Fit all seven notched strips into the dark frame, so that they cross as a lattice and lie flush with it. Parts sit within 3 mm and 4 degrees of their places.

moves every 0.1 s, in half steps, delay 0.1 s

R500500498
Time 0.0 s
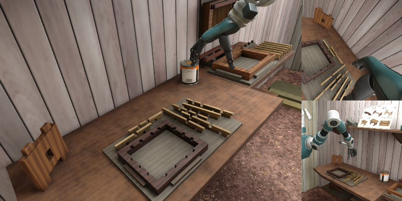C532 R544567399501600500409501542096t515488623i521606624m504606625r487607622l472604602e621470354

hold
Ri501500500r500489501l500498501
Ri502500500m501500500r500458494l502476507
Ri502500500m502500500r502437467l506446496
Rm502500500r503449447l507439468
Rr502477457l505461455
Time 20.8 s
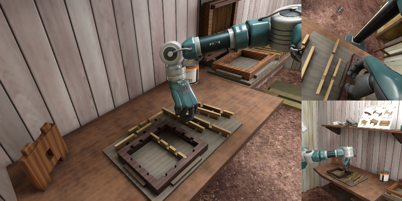C532 R522611396484596523554528421020t515530625i524564625m506564625r490540566l478539559e589541387

R538500540491428488500
R536498540493430488500e492496500
R536498538495430488500e498490498
R536498538497430486500
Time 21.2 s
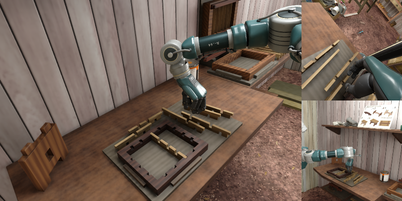C532 R529611403482598510584520450020t515530625i524564625m506564625r490540566l478539559e589541387

R538500538497428486500
R536500536499430486500
R536502536501430486500
R536502536503430486500
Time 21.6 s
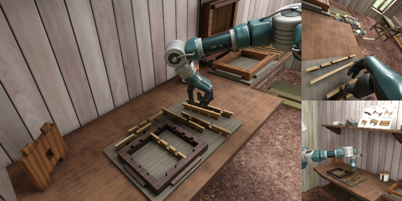C532 R536612411488599500599512496020t515530625i524564625m506564625r490540566l478539559e591540387

R536504536505430486500
R536506534507430488500
R534508532507432488500
R533512528508438490500
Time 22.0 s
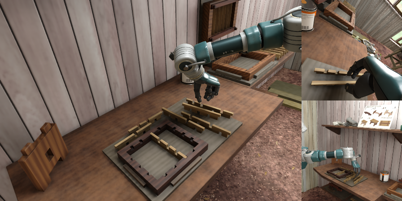C532 R545613420499600499587501549020t515530625i524564625m506564625r490540566l478539559e598541386

R527518525508446492500
R523524519508458494500e546530492
R515526513506472496500e534534494
R508516506504486498500
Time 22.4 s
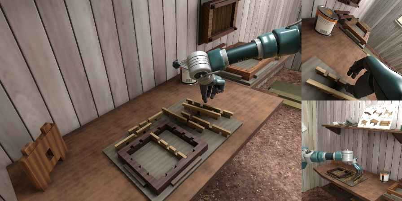C532 R550616425504600504567495574020t515530625i524564625m506564625r490540566l478539559e608545384

R502504500
hold
hold
R500512494
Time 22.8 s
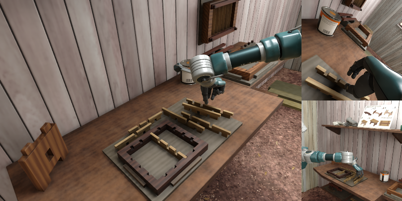C532 R551619426505600505562493578020t515530625i524564625m506564625r490540566l478539559e610548384

R498524492
R498534492
R498532496t500504500i500498500m500498500e498514502
R502528500t500506500i500495500m500495500e498520502
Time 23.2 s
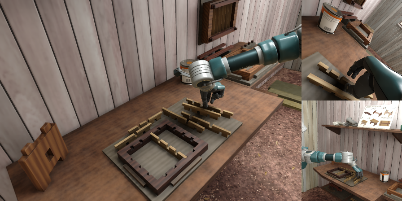C532 R551624425505600505562493578019t515530625i524564625m506564625r490540566l478539559e609549384

R504518502e504512500
R502508500t499505500i500495500m500495500
R498500494t499505500i500495500m500495500
R498498494t500505500i499495500m500495500
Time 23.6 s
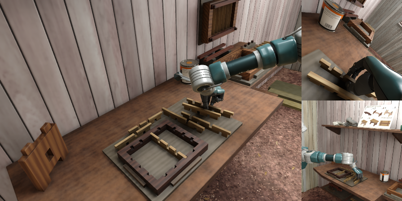C532 R551627425505600505562493578008t515536625i524559625m506559625r490540566l478539559e608551385

Rt500504498i499499499m500499499
Rt501509496i499498498m500498498r500500498l500500499
Rt502514495i499495498m499495497r500500497l501500497
Ri499494498
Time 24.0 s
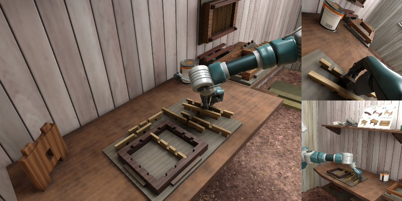C532 R551627425505600505562493578006t515537624i524558625m507558625r490540565l478539559e608551385

R500492498t501512496r500500497l501501497
R500480498m500494497r500500497
R500460496l500500498
R502438496r500500497l500500498
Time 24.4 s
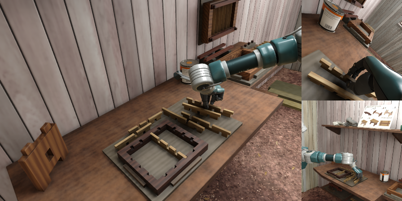C532 R551625425505600505562493578005t515538624i524558625m506558625r490540561l479540555e609551385

R495430488500494500500
R485438473500484500500r500501497l500501498
R470454451500472500500
R455468432500460500500
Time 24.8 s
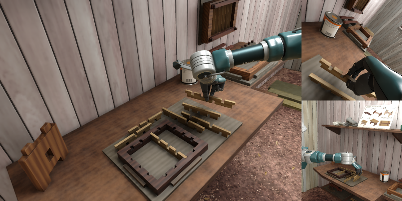C532 R549614423504600505558493581005t515538624i524558625m507558625r490540559l479540553e612549383

R444478416500448498500r500501499l500501498
R438486405500442498500e496492502
R433492399500438498500e488488505
R433498397500438500500r499501499e478486505
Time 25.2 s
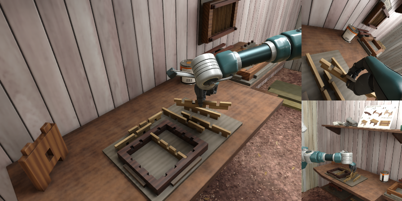C532 R539609407503600507528493596005t515538624i524558625m507558625r490542557l478541551e612548383

R433502399500438500500
R433504399500438500500
R433506399500438498500
R435508397500438498500
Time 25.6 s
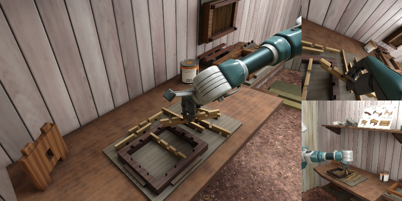C532 R523609385500600508479493598005t515538624i524558625m507558625r490542556l478542551e605545385

R437512403500442500500e448488508
R444516412500448500500
R453522428500456500500
R465532444500466500500
